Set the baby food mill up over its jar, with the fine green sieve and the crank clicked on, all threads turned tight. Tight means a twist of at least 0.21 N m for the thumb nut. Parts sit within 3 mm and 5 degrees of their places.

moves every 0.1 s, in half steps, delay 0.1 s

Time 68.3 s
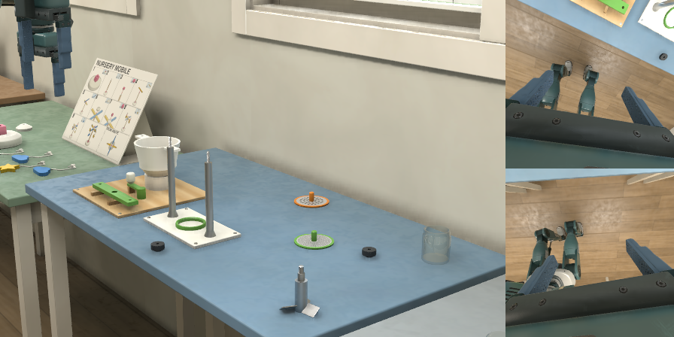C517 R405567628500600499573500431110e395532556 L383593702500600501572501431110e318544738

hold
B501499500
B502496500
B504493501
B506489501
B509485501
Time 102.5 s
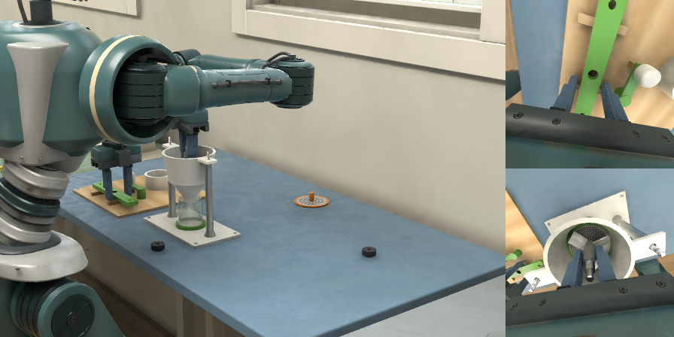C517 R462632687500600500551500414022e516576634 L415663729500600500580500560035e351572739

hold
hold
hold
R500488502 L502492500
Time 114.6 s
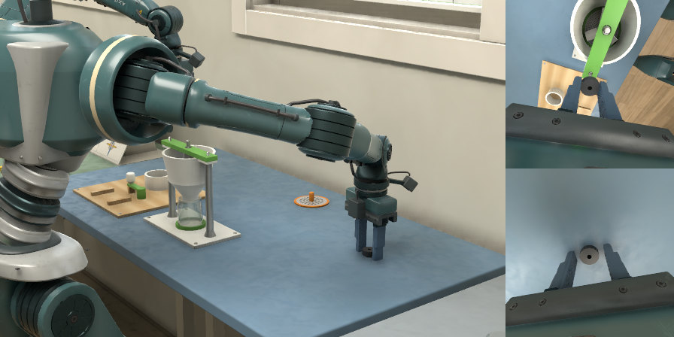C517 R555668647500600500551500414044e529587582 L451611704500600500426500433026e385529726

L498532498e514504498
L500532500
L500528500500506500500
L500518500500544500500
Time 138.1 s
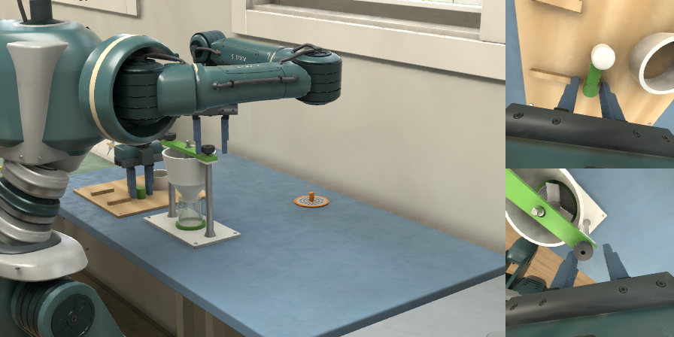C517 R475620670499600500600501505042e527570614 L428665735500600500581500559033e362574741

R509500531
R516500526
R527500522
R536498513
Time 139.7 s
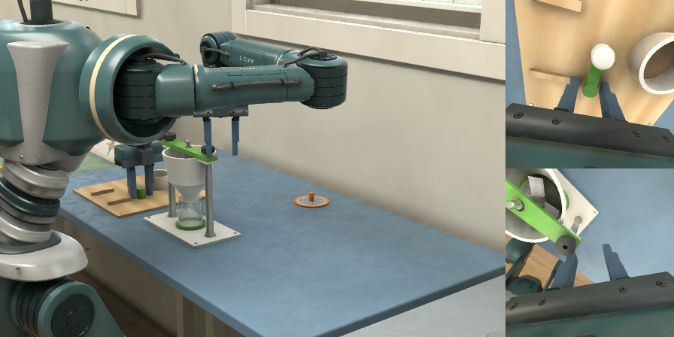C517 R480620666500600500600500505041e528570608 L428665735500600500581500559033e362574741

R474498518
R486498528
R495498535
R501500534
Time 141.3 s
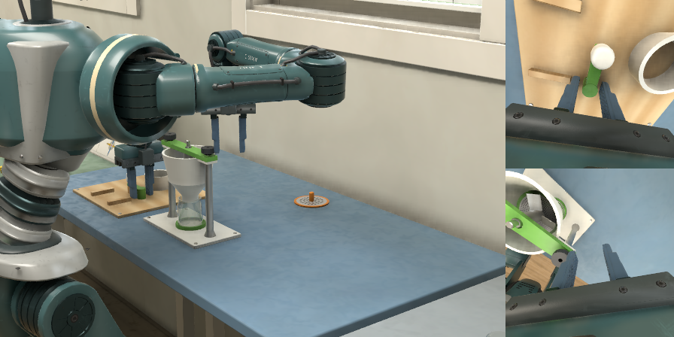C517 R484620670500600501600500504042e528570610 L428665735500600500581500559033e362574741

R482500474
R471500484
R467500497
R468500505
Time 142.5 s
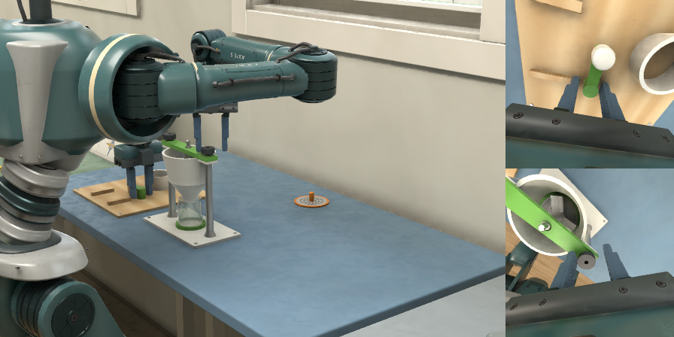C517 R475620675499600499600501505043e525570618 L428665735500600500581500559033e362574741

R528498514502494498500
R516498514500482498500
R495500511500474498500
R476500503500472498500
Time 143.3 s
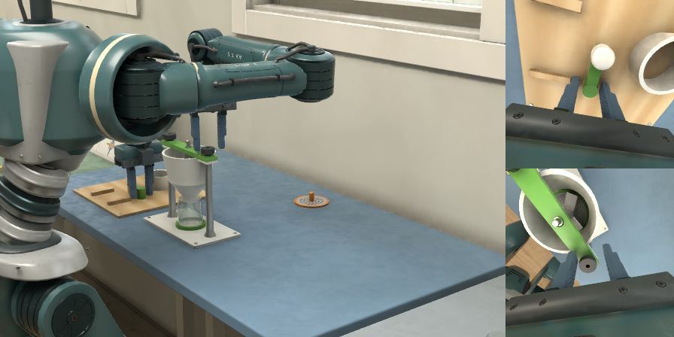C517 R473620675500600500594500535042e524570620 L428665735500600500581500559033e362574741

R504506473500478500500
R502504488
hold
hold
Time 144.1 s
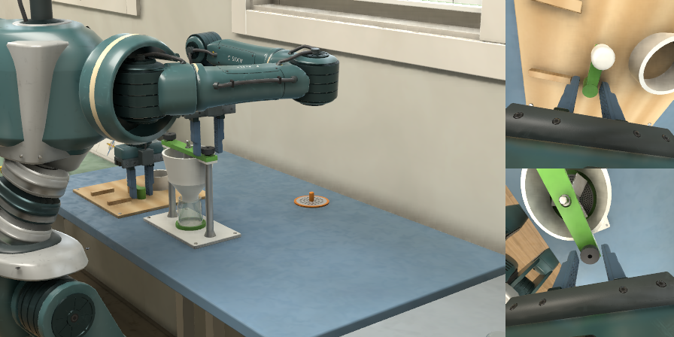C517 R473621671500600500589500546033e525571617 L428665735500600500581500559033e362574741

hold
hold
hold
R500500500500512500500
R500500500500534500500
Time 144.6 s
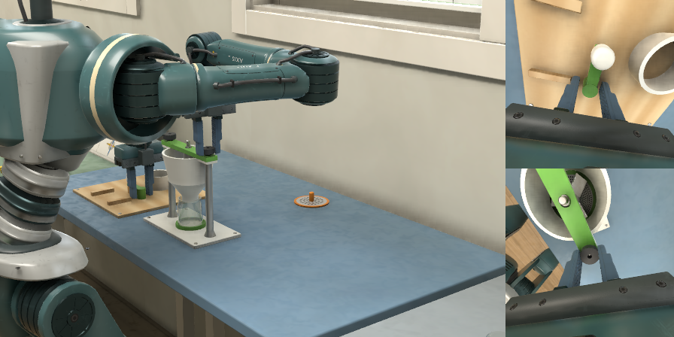C517 R473621671500600501589500545026e525571617 L428665735500600500581500559033e362574741

R500500500500564500500
R500500500500592500500e500492500 Le500502500
R500500500500608500500 Le500496500
R500500500500614500500
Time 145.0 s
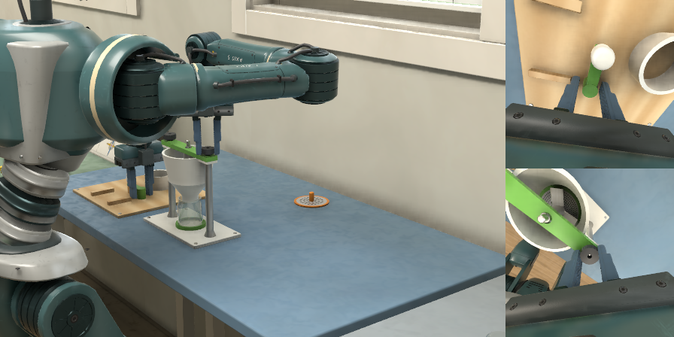C517 R473621671500600500600500493026e525570617 L428665735500600500581500559033e362574741

R500500500502616500500
R500500500502616500500
R500500500502614500500
R502500500502614500500
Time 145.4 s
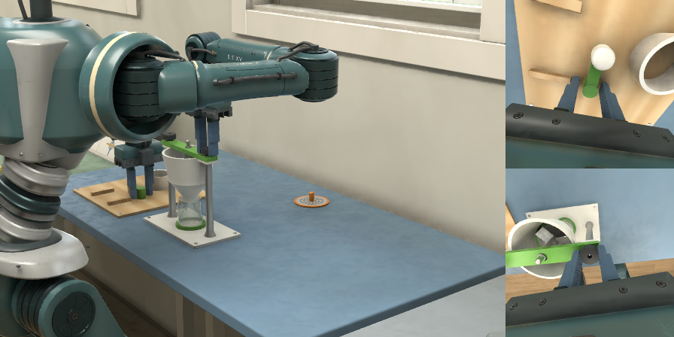C517 R473621671500600500560500420026e525569617 L428665735500600500581500559033e363574741

R502500500502616500500
R502500500502616502500e499494496
R502500500502616502500 Le498500500
R502500498502614500500
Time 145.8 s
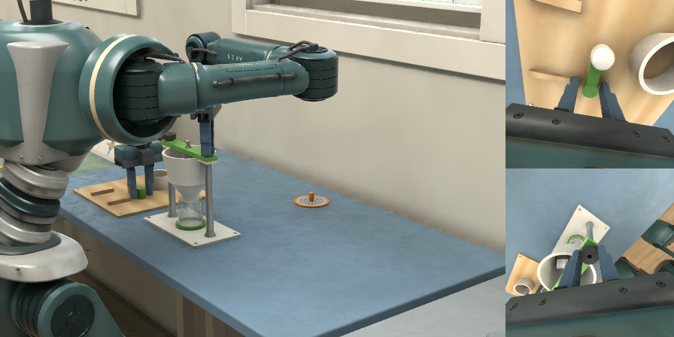C517 R473621671499600500480500402026e525569617 L428665735500600500581500559033e362574741

R502500498502614500500
R502500498500616500500
R502500498500616500500
R502500498500614500500
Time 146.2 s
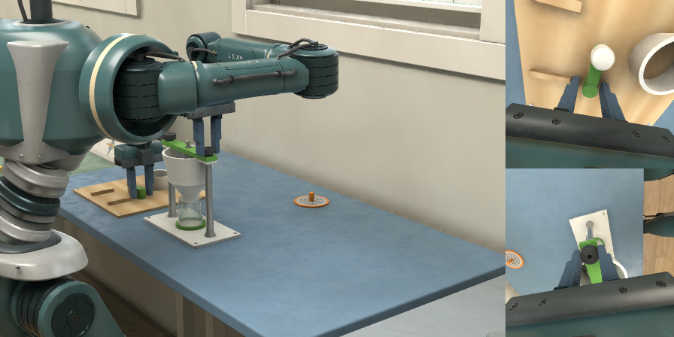C517 R473621671499600500413500451026e525568617 L428665735500600500581500559033e363574741

R500500498500614500500
R500500498500616500500
R500500498500616500500
R500500498500614500500
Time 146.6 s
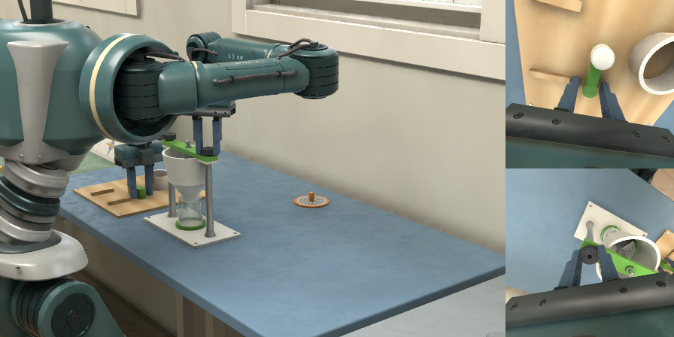C517 R473621671499600500406499534026e525568617 L428665735500600500581500559033e363574741

R500500498500590500500
R500500498500544500500
R500500498500512500500
hold
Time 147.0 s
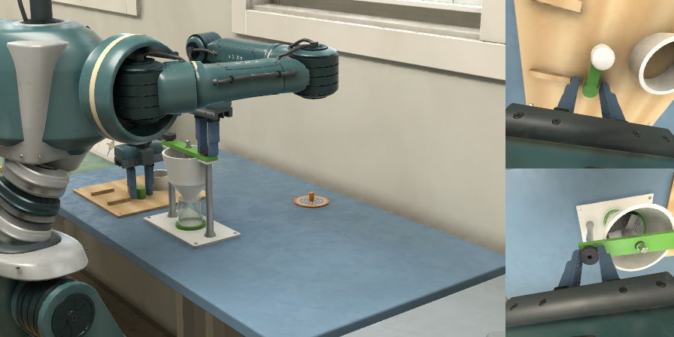C517 R473621671499600500434499575026e525568617 L428665735500600500581500559033e363574741

hold
R500500500500534500500e500492500
R500500500500566500500
R500500500500578500500
R500500500500574500500
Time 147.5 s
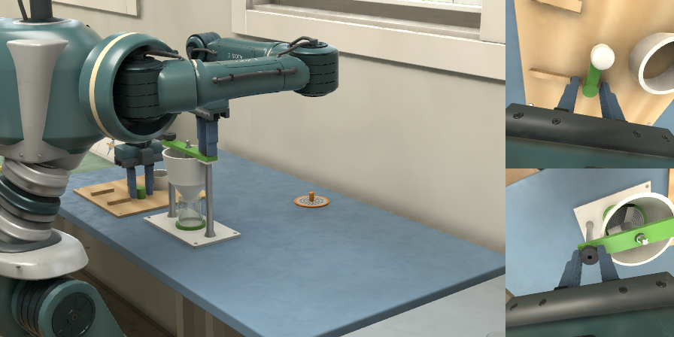C517 R473621671499600500453500588026e525567617 L428665735500600500581500559033e363573741

R502500500500548500500
hold
hold
hold
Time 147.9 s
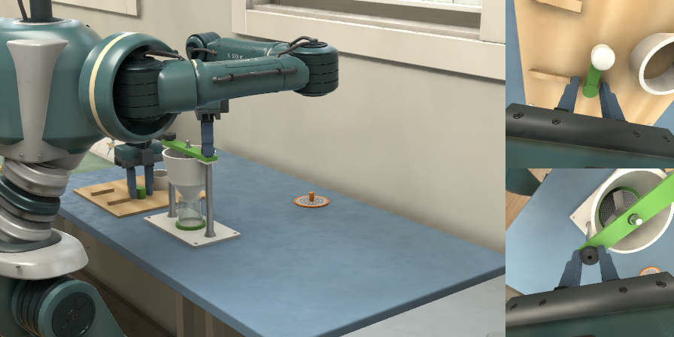C517 R473621671499600500484500599026e525567617 L428665735500600500581500559033e363573741

R502500500500504500520
hold
hold
hold
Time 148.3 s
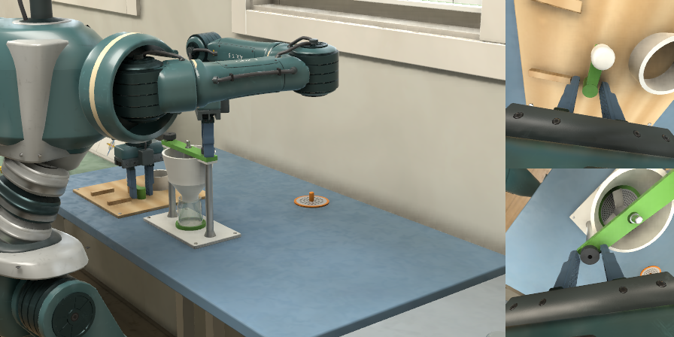C517 R473621671499600500486500599039e525567617 L428665735500600500581500559033e363573741

hold
hold
R500500500500488500500
R502500500500466500500
R502500500500438500500
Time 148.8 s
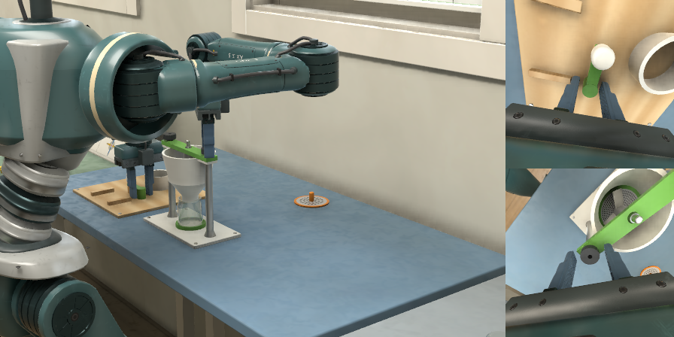C517 R473621671499600500483500599046e525567617 L428665735500600500581500559033e363573741

R500500500500412500500
R500500500500398498500
R500500500500392498500
R500500500498392500500
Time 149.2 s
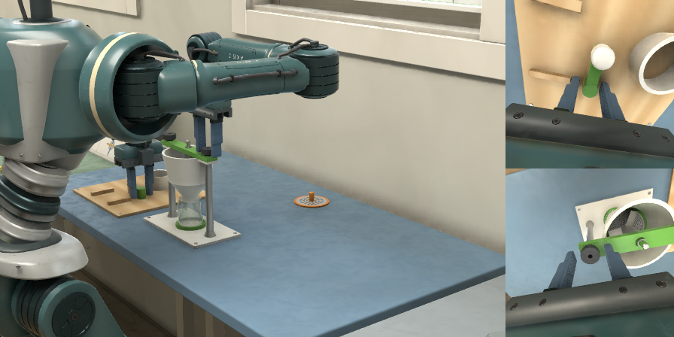C517 R474621671500600500431500572046e526568617 L428665735500600500581500559033e363573741

R500500500498392500500e500496500
R500500500500392500500
R500500500500392500500
R500500500500392500500
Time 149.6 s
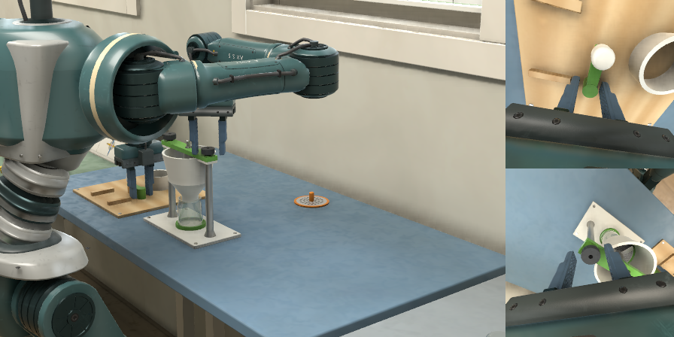C517 R474621671500600500400500500046e525568617 L428665735500600500581500559033e363574741

R500500500500392500500
R500500500500416500500
R500500500500460500500
R500500500500490500500
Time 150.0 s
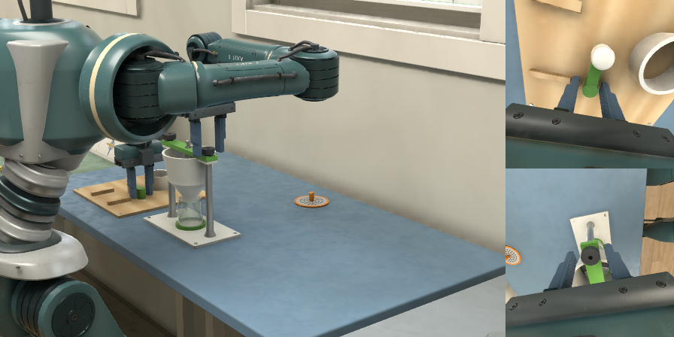C517 R474621671500600500426500433046e526569617 L428665735500600500581500559033e363573741

hold
hold
R500500500500500500460
R500500500500500500460
R500500500500500500460
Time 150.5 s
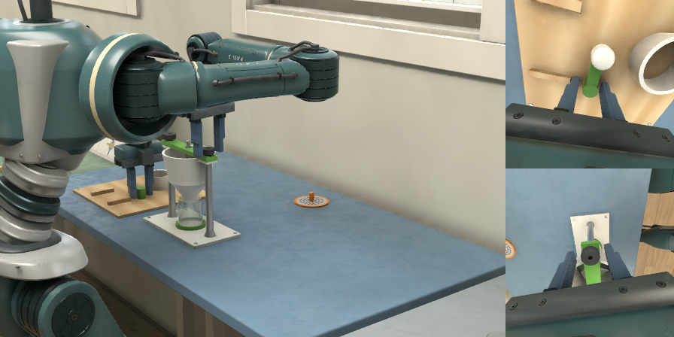C517 R474621671500600501429500430046e526569617 L428665735500600500581500559033e363573741

R500500500500500500463
hold
hold
R500500502500514500500
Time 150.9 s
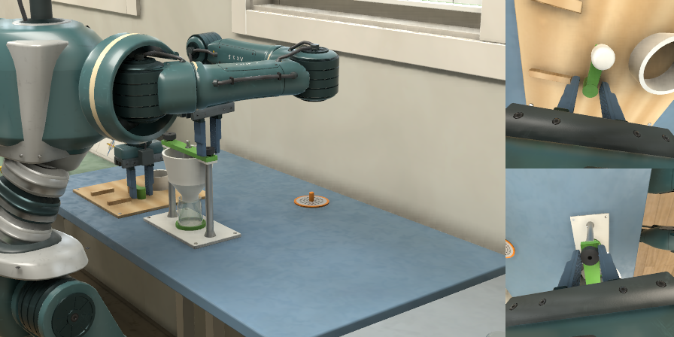C517 R473621671500600500429500430027e526569617 L428665735500600500581500559033e363573741

R498500502500536500500
R498500502500562500500
R498500502500584500500e500494502
R500500500500596500500
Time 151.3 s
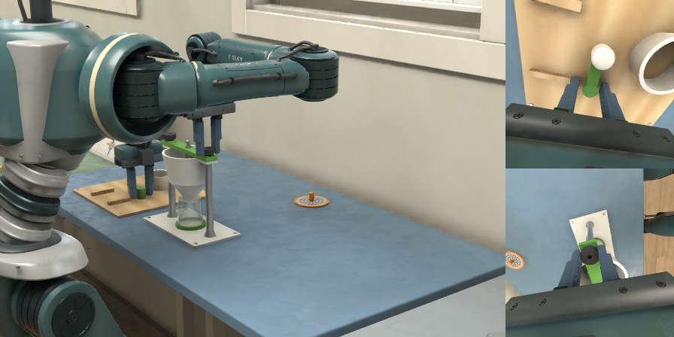C517 R473621671500600500414500449026e525569617 L428665735500600500581500559033e363573741

R500500500500604500500
R500500500500582500500
R500500500500542500500
hold
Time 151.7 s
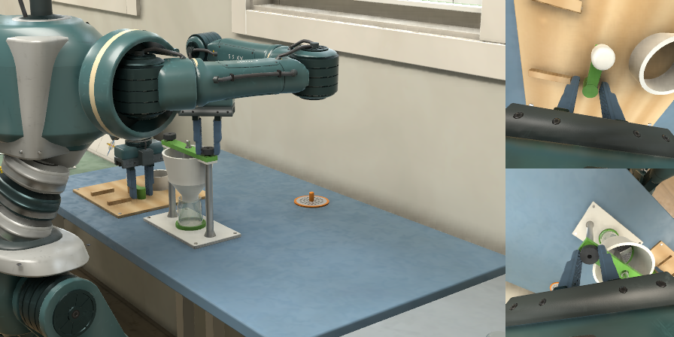C517 R473621672499600500401499513026e525568617 L428665735500600500581500559033e363573741

hold
R500500500500534500500
R500500500502566500500
R498500500502580500500
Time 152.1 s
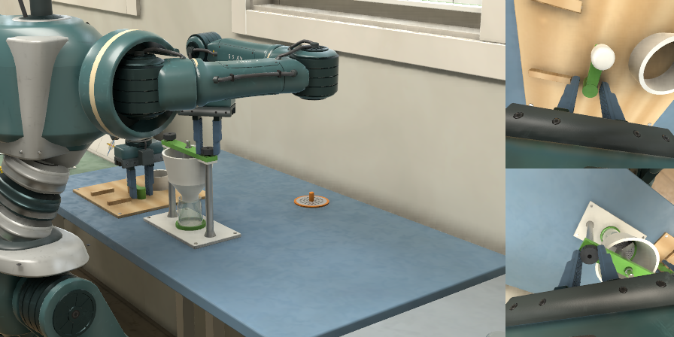C517 R473621671499600500403500525026e525568617 L428665735500600500581500559033e363573741

R498500500500576500500
R498500500500548500500
hold
R498500500500502500500
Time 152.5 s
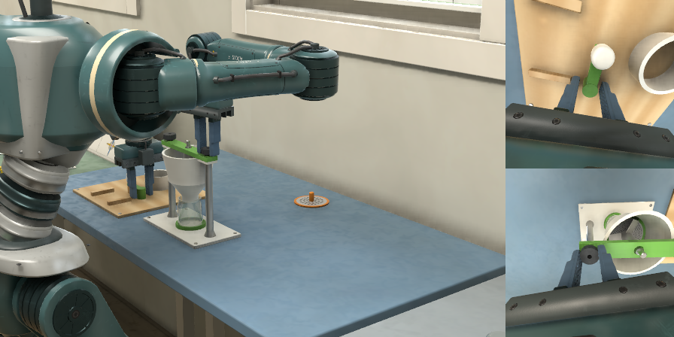C517 R473621671500600500427500568026e525569617 L428665735500600500581500559033e363573741

hold
R498500500500500500520 L500500500500500500467
hold
hold
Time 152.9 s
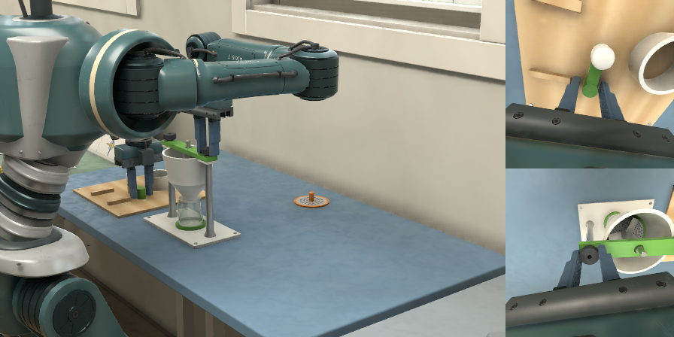C517 R473621671500600500427500569032e525569617 L428665735500600500581500559026e363573741

hold
R502496500 L500496500
R500480500 L500480500
R504462497 L502458498
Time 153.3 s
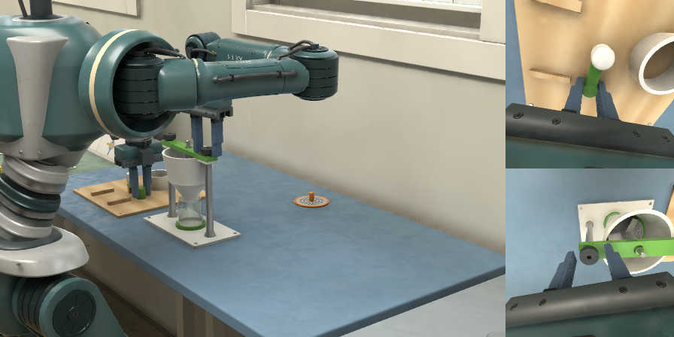C517 R473621671500600500427500569046e525568617 L428664735500600500581500559020e363573741

R516446484 L505432493
R534436467 L510410486
R555442448 L515396478
R569454435 L518390471e501448496
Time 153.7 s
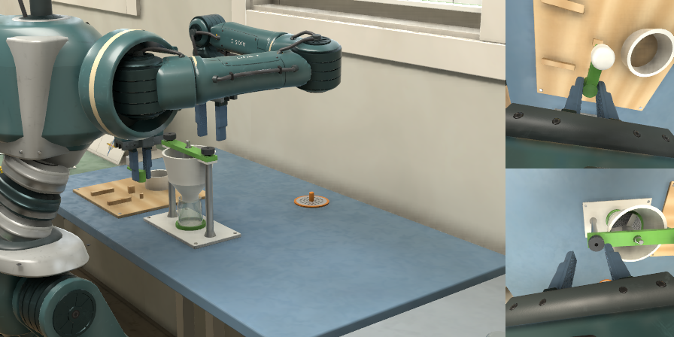C517 R477610668500600500427500569046e527563612 L429651734500600500581500559020e360567741

R577464428e515490391 L525392464e514446496
R576470426e508494390 L530396455
R571476433e502500399 L537404446
R562484442498500502500e496504414 L543414437
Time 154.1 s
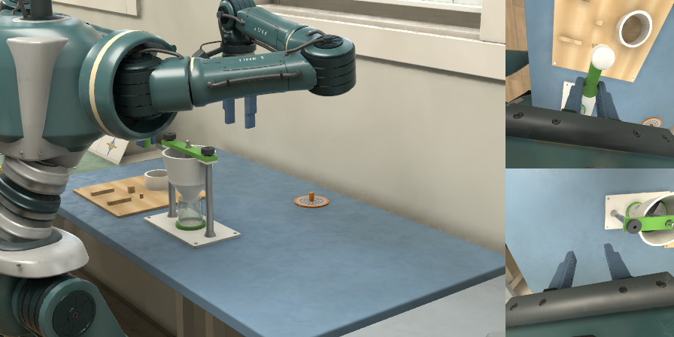C517 R493602654500600501427499569046e530561590 L434627726500600500581500559020e363556740

R549488459 L550426428
R532494471 L557440419
R514498486 L560460413
L563474408
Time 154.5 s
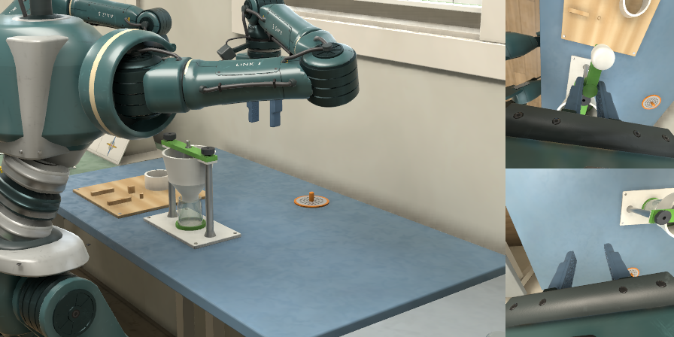C517 R503599644499600500427499569046e529562575 L445611711500600500581500559020e376547737

R500500500 L560488413
L554496424
L540502442e559492471
L527502462e537492478
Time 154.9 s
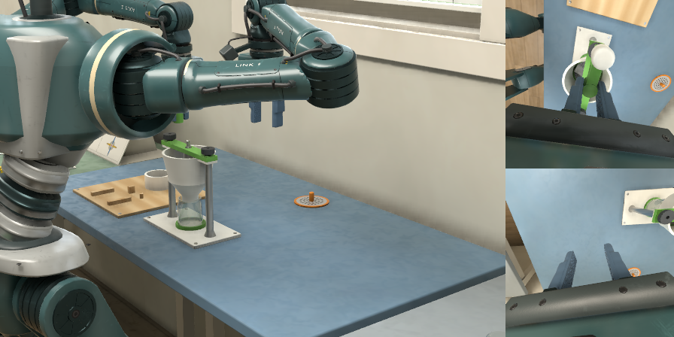C517 R504599643499600500427499569046e529562575 L458608693500600501581500559020e394543731

L514502482
hold
L500500500
hold
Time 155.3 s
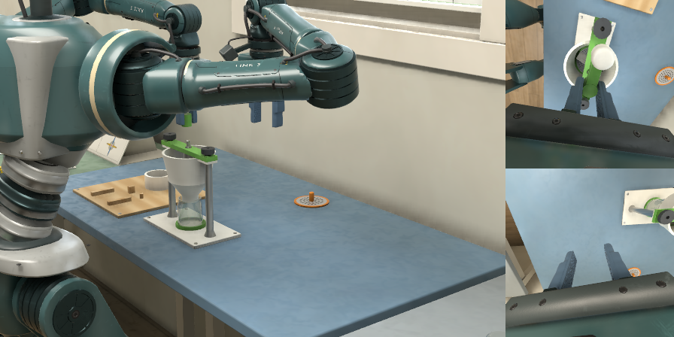C517 R504599644499600500427499569046e529562575 L462608688500600500581500559020e400542728

Re501510504 L500502500e498510498
L502512502500498500500
L502520502
L502524500
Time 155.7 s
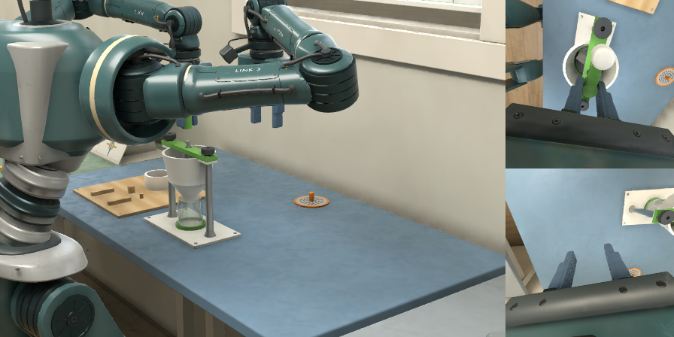C517 R504599644499600500427499569046e529564575 L462610688500600500580500560020e399544728

R500500500 L500528500
L502528500
L500526500
L500524500
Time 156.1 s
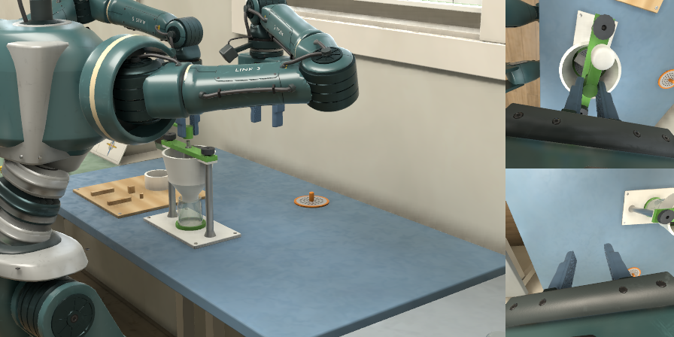C517 R504599644499600500427499569046e529563575 L462615688500600500580500560020e401547728

L500524500
L500522500
L500520500
L500526500
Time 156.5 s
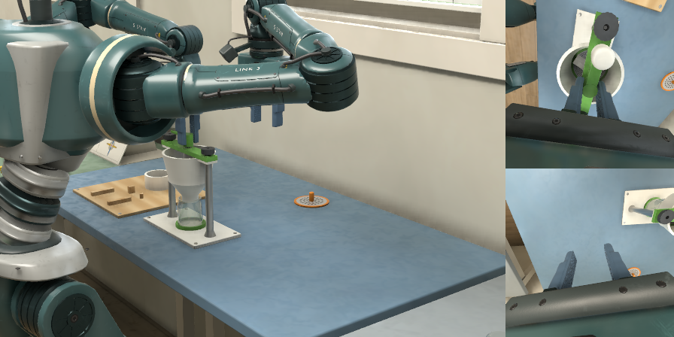C517 R504599643499600500427499569046e529563575 L462619688500600500580500560020e401549729

L500530500
L498532500
L498532502498500502500
hold
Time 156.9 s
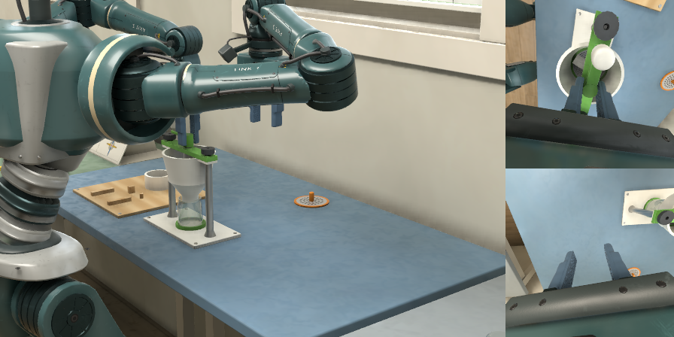C517 R504599643500600500427499569046e529563575 L462619688501600501580499560020e402549729

hold
L498522500
L498514500
L498508500
L498502500
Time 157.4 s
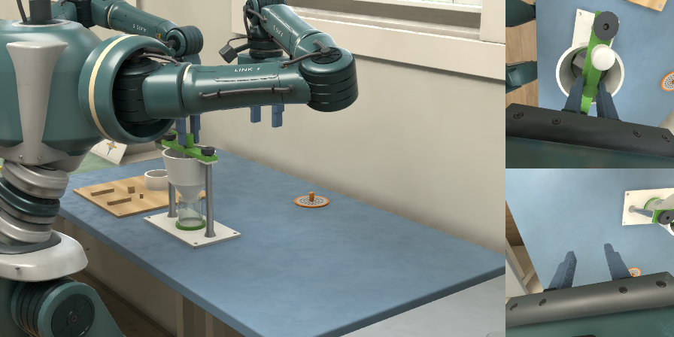C517 R504599643499600500427499569046e529564575 L462619688500600500580500560020e402549729

L498498500
L498494500
hold
hold
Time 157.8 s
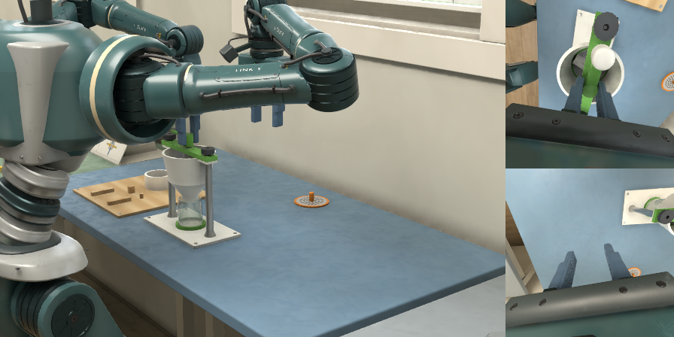C517 R504599644499600500427499569046e529564575 L462619688500600500580500560020e401549729

L500496500500500500525
hold
hold
hold
hold
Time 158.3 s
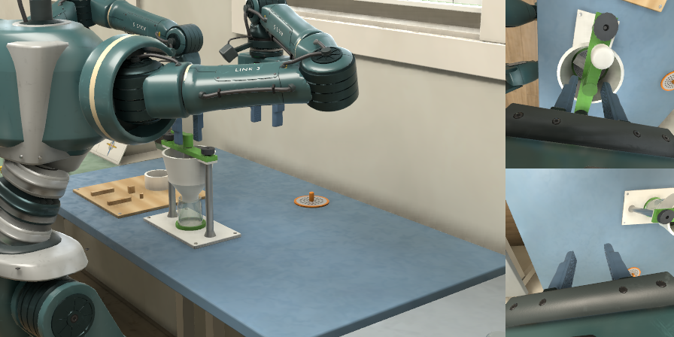C517 R504599644499600500427499569046e529563575 L462618688500600500580500560042e401549729

hold
L500498500
L500480500
L496458501
L477440507
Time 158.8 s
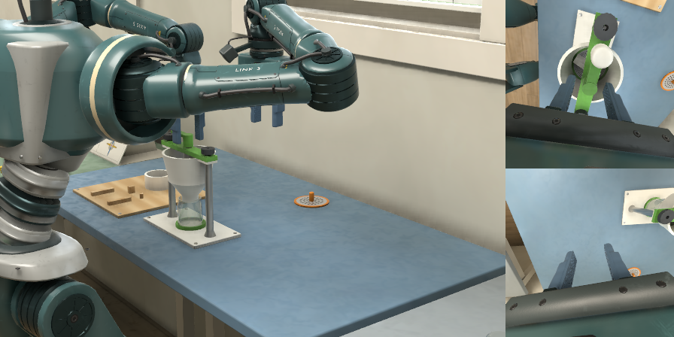C517 R504599644499600500427499569046e529563575 L462617688500600500580500560045e401548729

L452434517e445462512
L423440529
L402454536
L392466538
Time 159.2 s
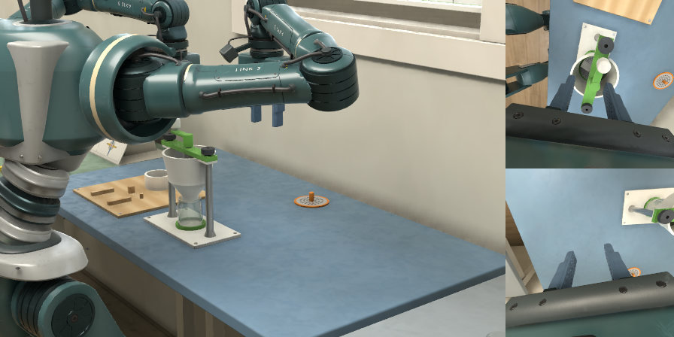C517 R504599643499600500427499569046e529563575 L453604691500600500580500560045e390542731

L392476538
L398486537e384508511
L408492534
L431500524
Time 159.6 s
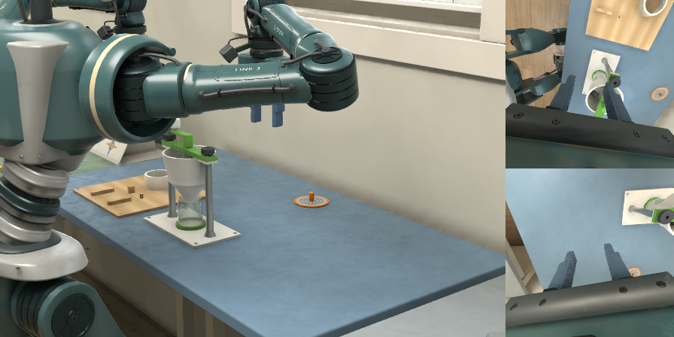C517 R504599644499600500427499569046e529563575 L430598699501600500580500560045e364542735

L456508516
L481508509
L494504503
hold
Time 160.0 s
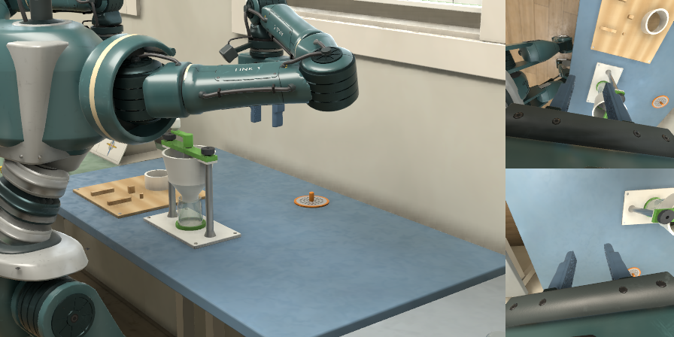C517 R504599644499600500427499569046e529563575 L419598703500600499580500560045e352546735

hold
L500500500502500500500
hold
hold
hold
